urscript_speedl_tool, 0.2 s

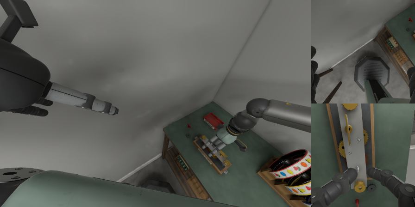R 354 608 233, -11 99 -5, -86 -12 -50, 13, tips 0 -18 144, 23 100 131, 0 14 145, -23 98 133. L -163 159 139, 6 91 42, 99 0 -15, 126, tips 0 76 145, 23 -74 147, 0 -74 147, -23 -74 147. Base. Camera 753, 0 74 67, 100 0 0

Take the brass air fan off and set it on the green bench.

speedl(in_tool([0.157, -0.035, -0.010, -0.08, 0.02, 0.01]), a=5) # right
rq_move(220) # right
set_thumb([0.000, -0.012, 0.006]) # right
set_index([0.000, 0.009, -0.008]) # right
set_middle([0.000, 0.021, 0.007]) # right
set_ring([0.000, -0.002, 0.006]) # right
speedl(in_tool([0.000, 0.002, 0.000, 0.00, 0.00, 0.00]), a=5) # left
rq_move(0) # left
set_thumb([0.000, 0.000, 0.000]) # left
set_index([0.000, 0.000, 0.000]) # left
set_middle([0.000, 0.000, 0.000]) # left
set_ring([0.000, 0.000, 0.000]) # left
set_base([0.000, 0.000, 0.00])
